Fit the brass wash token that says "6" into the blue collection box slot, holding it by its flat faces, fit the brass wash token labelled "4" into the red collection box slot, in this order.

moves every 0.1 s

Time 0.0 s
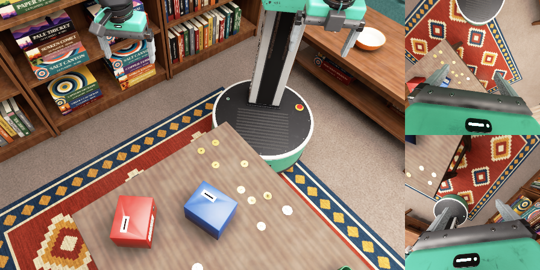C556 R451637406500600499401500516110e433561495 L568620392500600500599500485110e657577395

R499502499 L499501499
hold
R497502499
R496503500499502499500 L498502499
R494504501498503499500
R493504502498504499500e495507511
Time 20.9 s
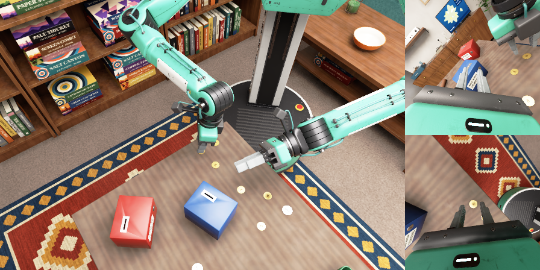C556 R496697376482598499498500600036e449645449 L523676344409527469500575567022e652632392

hold
hold
R497510499
R496519500
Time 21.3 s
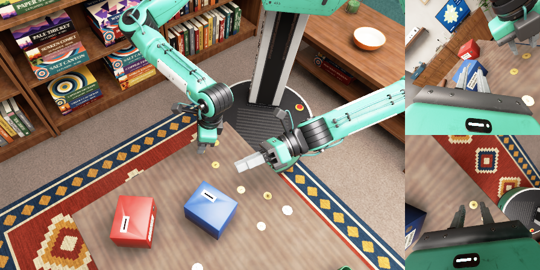C556 R496698376482598499498500600036e449646449 L523676344409528469500575567022e652632392

R498521500
R499517499
R499513499
R499509499
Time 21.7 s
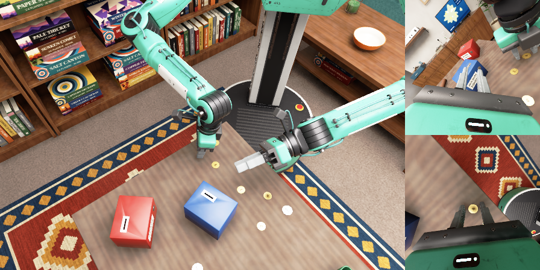C556 R496705376482598500498500600036e450649450 L523676344409528469500574567022e652632392

R499506500
hold
hold
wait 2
R499503499500500499494
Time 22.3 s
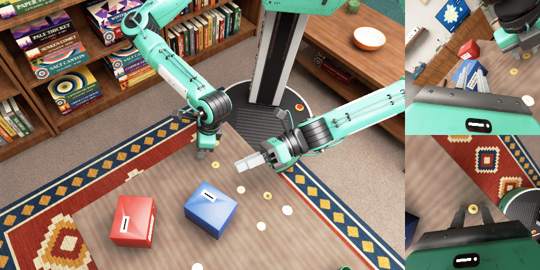C556 R496705376483598500498500600036e450649450 L523676344409528469500574567022e652632392

R499502499500500499489
hold
R499503499500500500492
hold
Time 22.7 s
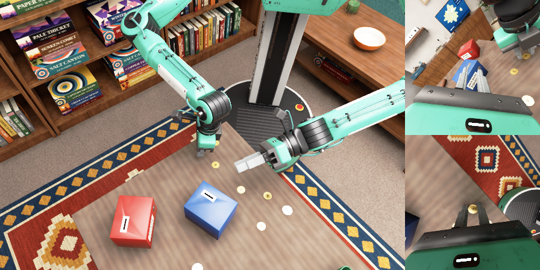C556 R496705376483599499498500600023e450649450 L523676344409528469500574567022e652632392

R499501499 L498502500499499500500
R499493497500497500500 L497502504496499500500
R500483493500493500493 L499501505493499499500e493460493
R503475482500489500504 L502502507489497498500
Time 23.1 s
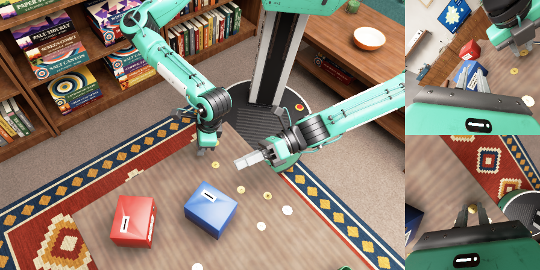C556 R496700373483599498490500600023e450647449 L522675346410525465499580561022e649622390

R507471471500486500500 L503501509486496498500
R509472464500484500500e516480472 L500503509485495498500
R509473461500484501500 L496501507484495498500e488486499
R509474460500484501500e522480471 L491500502484496498500e490500500
